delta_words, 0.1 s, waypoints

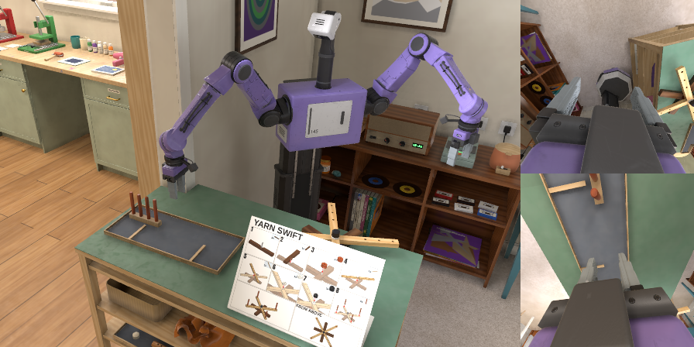R -275 884 1386, 1 100 0, 40 -1 92, 41. L 780 773 1504, 0 100 -1, -78 0 -63, 94. Base. Camera 1075, 2 50 87, 100 -3 0

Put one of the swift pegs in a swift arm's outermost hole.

R left 69 down 2 away 28 ccw 4 tipleft 1 L left 1 up 1 tipaway 0 B500500500
